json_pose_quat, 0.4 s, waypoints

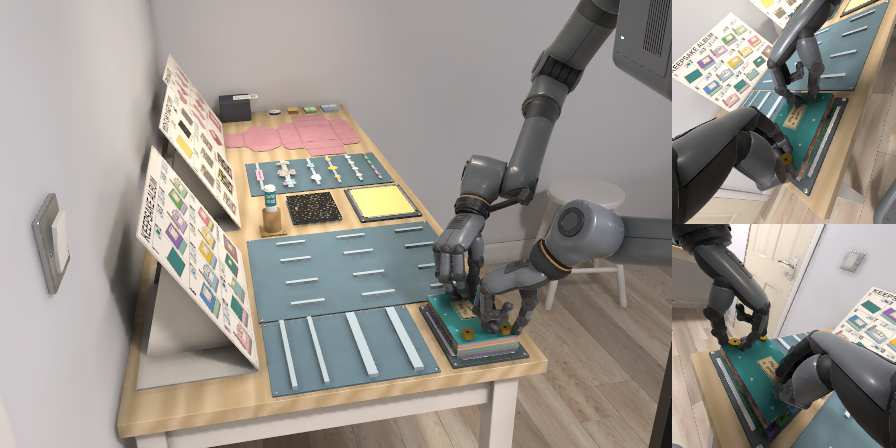R 370 18 52, -9 33 -94, 67 72 19, 10, tips 17 34 124, 25 60 124, 6 60 125, -13 40 67. L 320 118 49, -1 -1 -100, -95 32 0, 17, tips 17 -26 124, 25 -59 125, 6 -60 125, -13 -40 66. Base. Camera 515 1028 649, 7 -90 -42, -100 -6 -3
{"right": {"position": [0.370, 0.018, 0.052], "rotation": [0.100, -0.348, -0.922, -0.141], "gripper": 0.010, "thumb": [0.017, 0.034, 0.124], "index": [0.025, 0.060, 0.124], "middle": [0.006, 0.060, 0.125], "ring": [-0.013, 0.040, 0.067]}, "left": {"position": [0.320, 0.118, 0.049], "rotation": [0.004, 0.584, -0.812, 0.001], "gripper": 0.017, "thumb": [0.017, -0.026, 0.124], "index": [0.025, -0.059, 0.125], "middle": [0.006, -0.060, 0.125], "ring": [-0.013, -0.040, 0.066]}, "base": [0.000, 0.000, 0.000]}

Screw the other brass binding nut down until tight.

{"right": {"position": [0.370, 0.018, 0.050], "rotation": [0.100, -0.348, -0.922, -0.140], "gripper": 0.012, "thumb": [0.016, 0.031, 0.125], "ring": [-0.013, 0.040, 0.066]}, "left": {"position": [0.319, 0.118, 0.048], "rotation": [0.004, 0.504, -0.864, 0.000], "gripper": 0.000, "thumb": [0.021, -0.061, 0.111], "index": [0.024, -0.043, 0.118], "middle": [0.006, -0.045, 0.117], "ring": [-0.013, -0.040, 0.063]}}
